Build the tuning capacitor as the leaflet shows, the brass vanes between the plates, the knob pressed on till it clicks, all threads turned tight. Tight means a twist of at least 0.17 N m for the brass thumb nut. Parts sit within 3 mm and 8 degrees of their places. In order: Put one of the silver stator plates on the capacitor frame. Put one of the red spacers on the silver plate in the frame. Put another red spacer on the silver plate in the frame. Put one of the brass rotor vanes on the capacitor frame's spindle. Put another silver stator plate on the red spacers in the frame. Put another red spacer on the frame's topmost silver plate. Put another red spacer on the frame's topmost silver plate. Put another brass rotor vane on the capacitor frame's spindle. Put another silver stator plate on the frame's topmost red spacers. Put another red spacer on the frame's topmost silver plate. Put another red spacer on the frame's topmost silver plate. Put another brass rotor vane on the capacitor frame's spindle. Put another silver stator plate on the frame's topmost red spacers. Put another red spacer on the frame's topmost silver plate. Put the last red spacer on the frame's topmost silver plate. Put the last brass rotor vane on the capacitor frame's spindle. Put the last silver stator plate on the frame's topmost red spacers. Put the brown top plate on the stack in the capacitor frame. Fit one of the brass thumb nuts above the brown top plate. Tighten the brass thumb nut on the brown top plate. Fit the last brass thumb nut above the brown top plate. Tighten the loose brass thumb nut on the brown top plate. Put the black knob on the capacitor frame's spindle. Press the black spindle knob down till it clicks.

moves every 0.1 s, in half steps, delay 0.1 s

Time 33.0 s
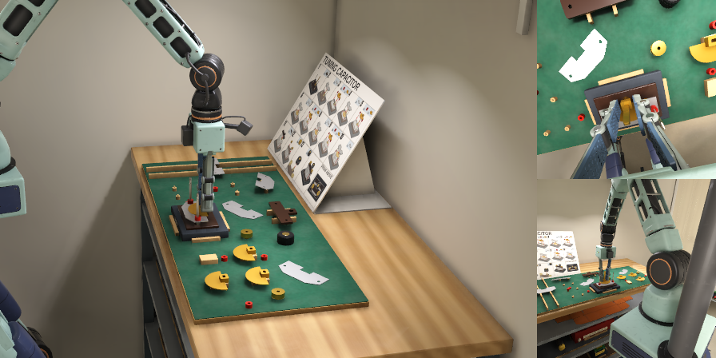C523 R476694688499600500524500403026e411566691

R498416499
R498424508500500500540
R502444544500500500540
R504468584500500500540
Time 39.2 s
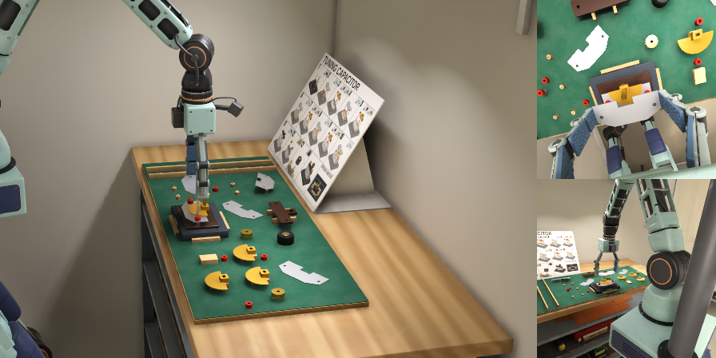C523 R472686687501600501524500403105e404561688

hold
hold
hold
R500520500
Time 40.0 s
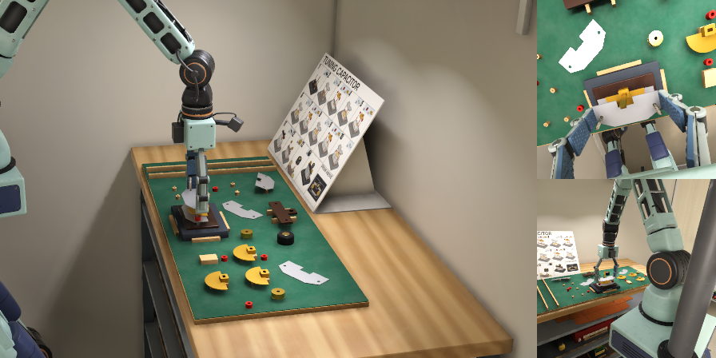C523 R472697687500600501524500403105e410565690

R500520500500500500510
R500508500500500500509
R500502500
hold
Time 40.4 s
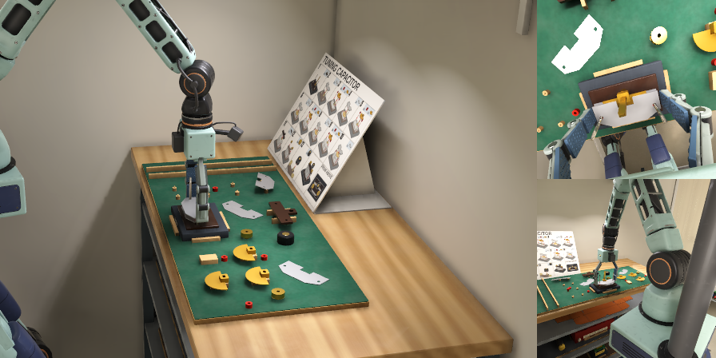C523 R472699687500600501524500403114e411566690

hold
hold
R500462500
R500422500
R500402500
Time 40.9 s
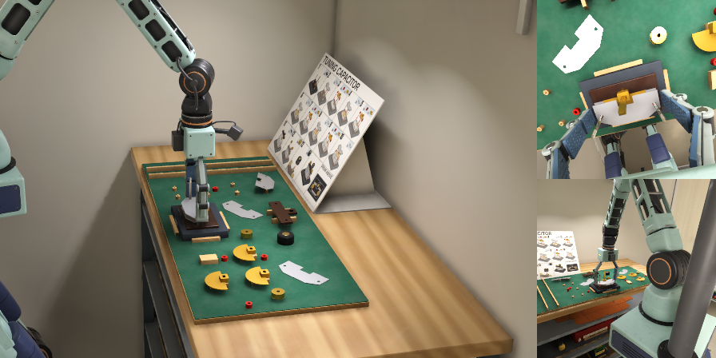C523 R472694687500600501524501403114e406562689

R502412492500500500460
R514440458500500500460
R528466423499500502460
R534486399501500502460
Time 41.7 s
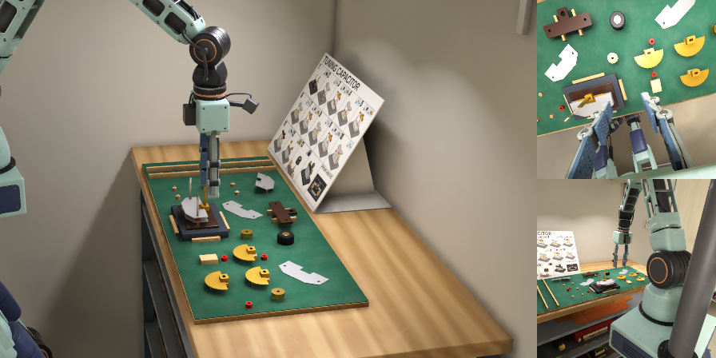C523 R481677659500600501524501403039e410563677

R533524403
R533532403
R533536403
R532538405
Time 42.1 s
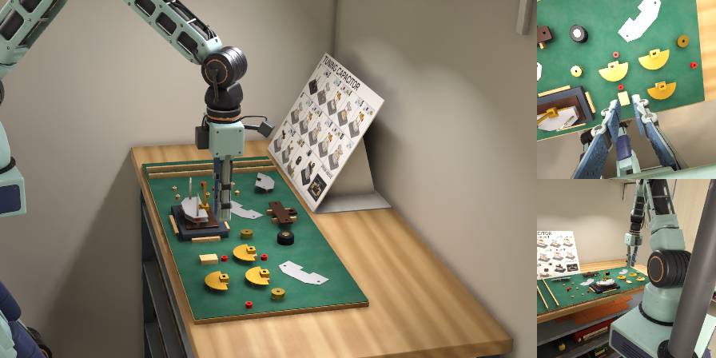C523 R488683638500600501524501403024e420572668

R535538404
R535538404
R532538405
R532538405
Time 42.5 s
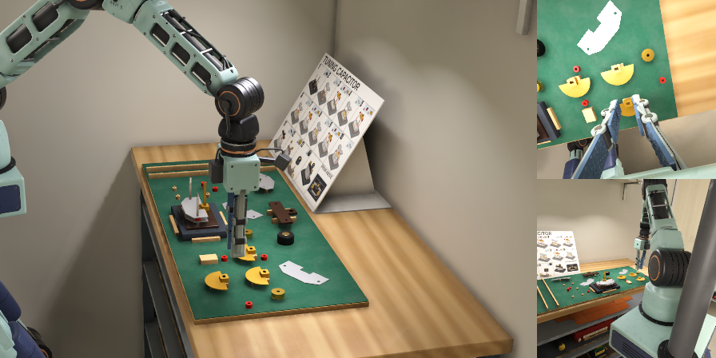C523 R496691617500600501524501403024e429584656

R531534411
R519522445
R505508483
R499498502
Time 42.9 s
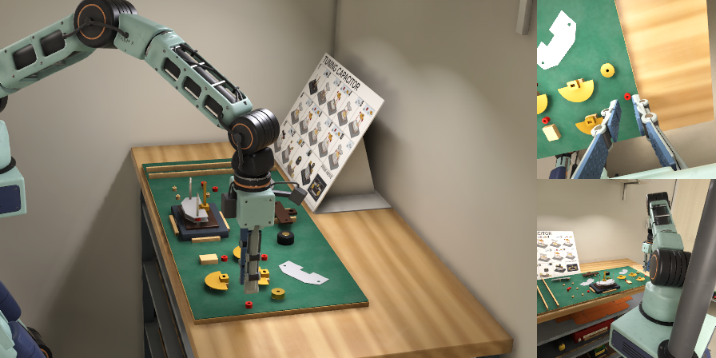C523 R501697602500600501524501403024e434594648

hold
R500504500
R500520500
R502538501e513520504
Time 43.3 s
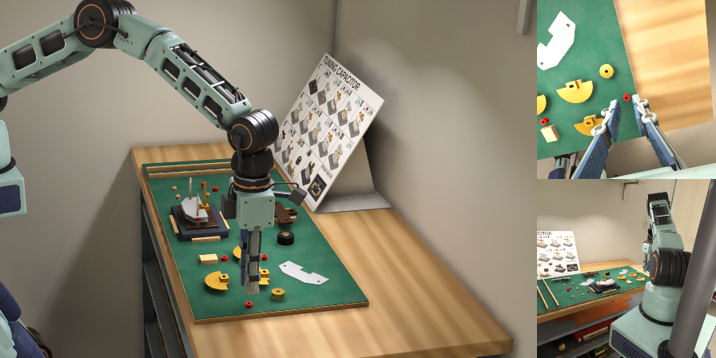C523 R501697602500600500524500403024e434594648

R502544501
R502536501
R500520500
R500506500
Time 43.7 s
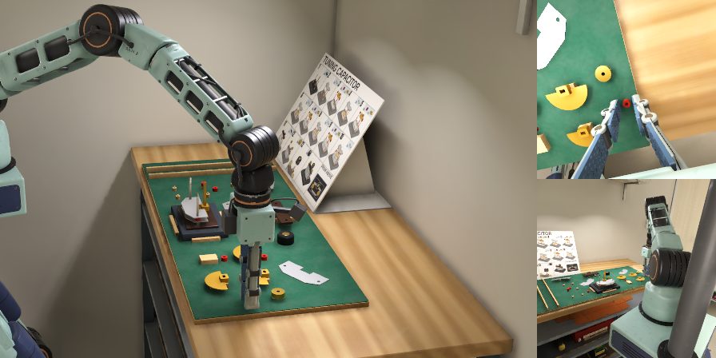C523 R501706602500600500524500403024e436598648

hold
R500500500500500500486
hold
hold
hold
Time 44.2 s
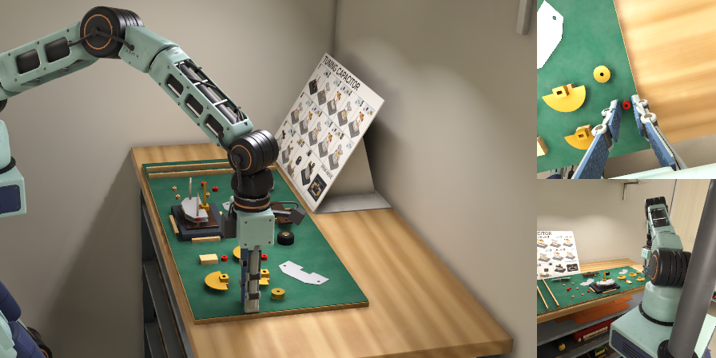C523 R501706602500600500524500403013e436598648

hold
hold
R500498500500500500497
R500498500500500500497
R500500500500500500506
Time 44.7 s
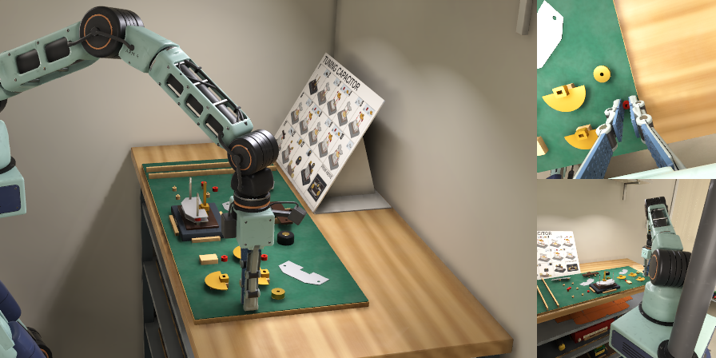C523 R501706602500600500524500403012e436598648

hold
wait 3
R500472500
R498446508
R484442541
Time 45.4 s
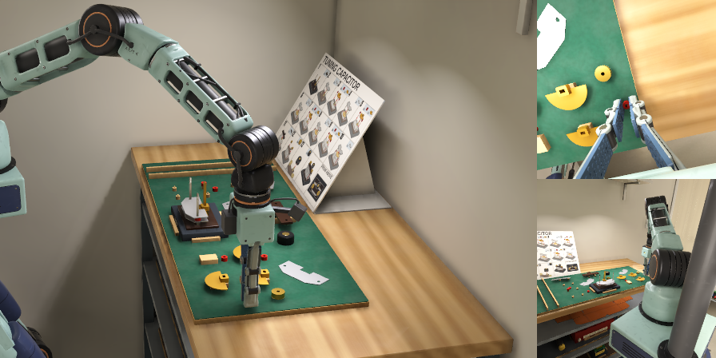C523 R501700603501600500524500403012e435595649

R469458581
R463462598
R462462601
R462462600
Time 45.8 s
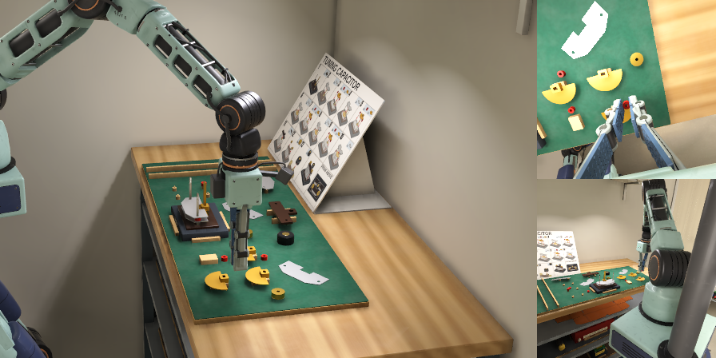C523 R494691622501600500524499403012e427579661

R463464598
R463462598
R463464598
R463464598
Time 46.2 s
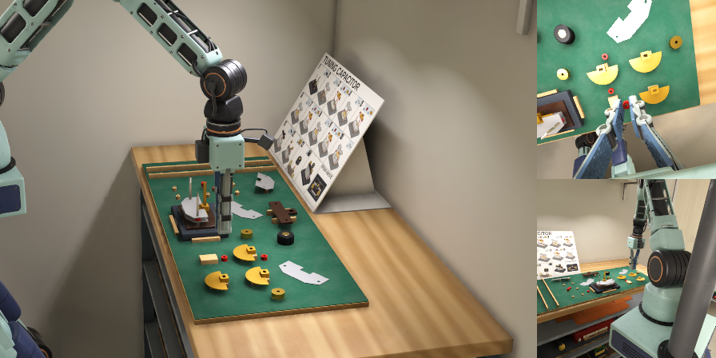C523 R485683643501600500524499403012e416568673

R463464598
R462466600
R462474600
R466502594
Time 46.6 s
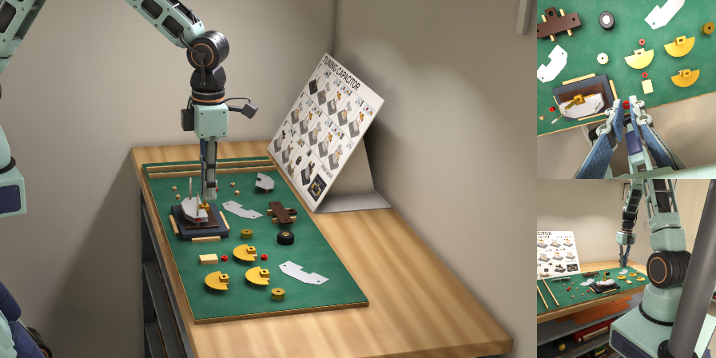C523 R477676665501600500524500403012e404560681

R469530581
R482528549
R493510517
hold
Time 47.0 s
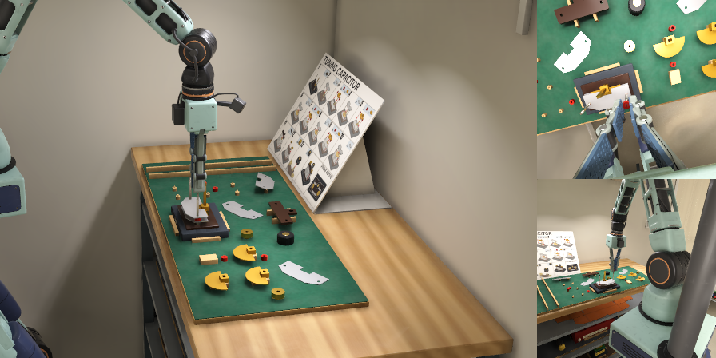C523 R473680676501600500524500403012e402559684

hold
hold
R500506500
R500510500
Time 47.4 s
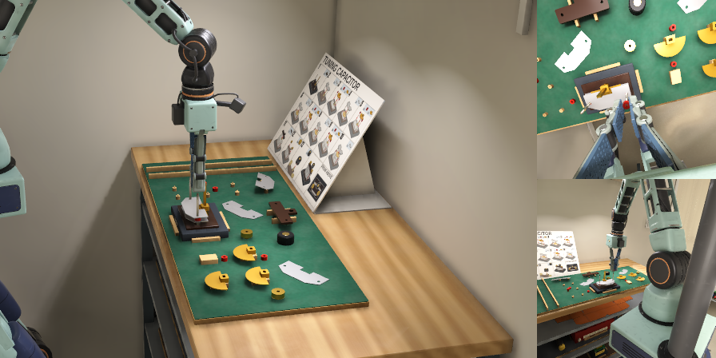C523 R473681676501600500524500403012e402559684

R500510500
R500508500
R500508500
R502508501
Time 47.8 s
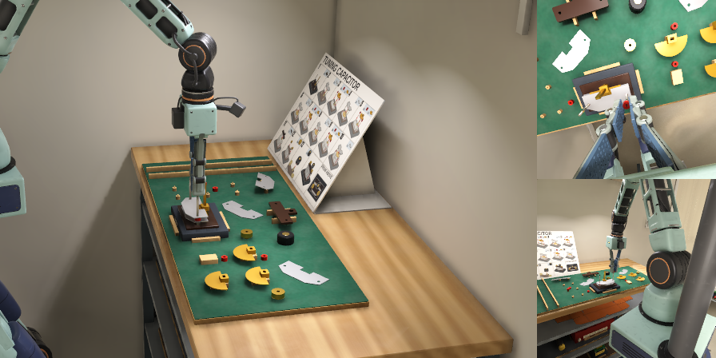C523 R473683676500600500524500403012e403560684

hold
hold
hold
R500520500
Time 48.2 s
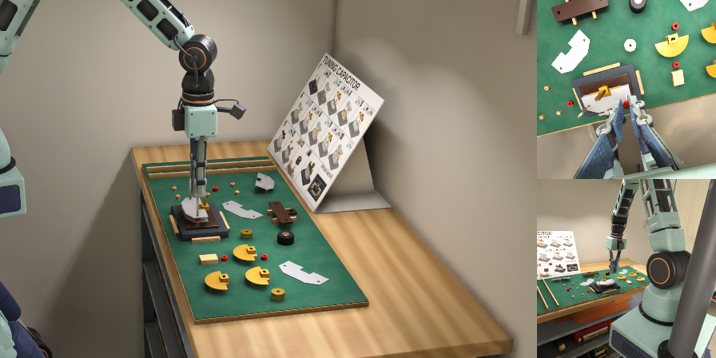C523 R473683676501600500524500403012e404560684

R500538500
R500546500
R500542500
R498532499
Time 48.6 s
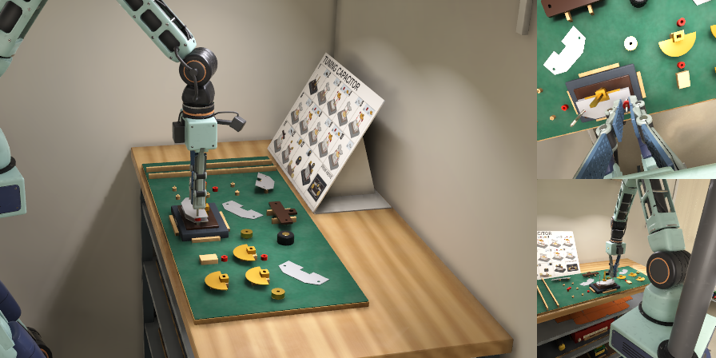C523 R473693676500600500524500403012e409563685

R500522500500500500510
R500510500500500500509
hold
hold
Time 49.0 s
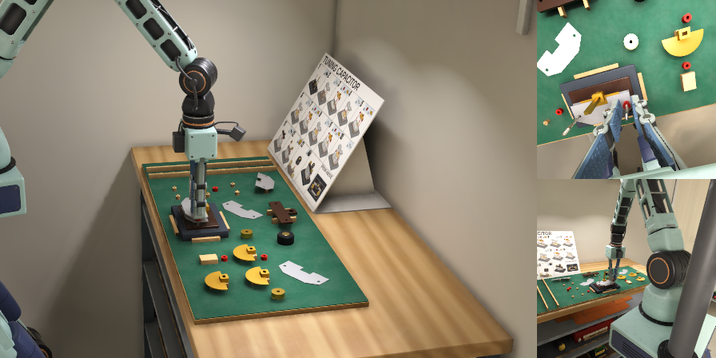C523 R473695676500600500524500403022e410564685

hold
hold
R500468500
R500438500
R498424499
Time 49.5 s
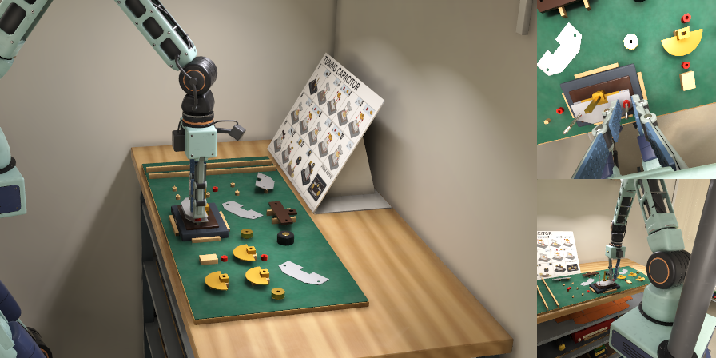C523 R473691676501600500524500403022e406562685

R504430495
R531450477499504502500
R557470458499506502500
R571496447500506500500
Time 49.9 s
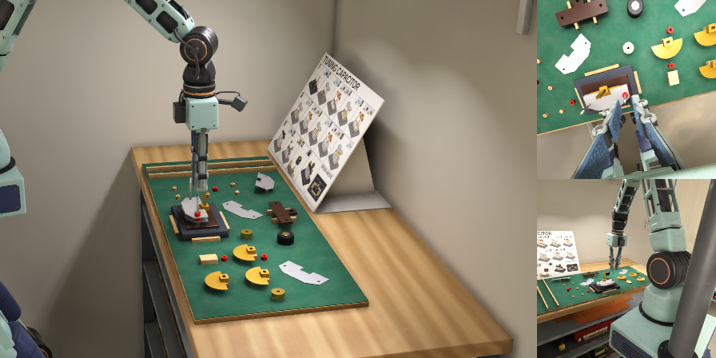C523 R477677673500600500522500403022e405561683

R571516445500508500500e564542493
R568534448500508500500
R566548450498506499500
R563556453499506498500
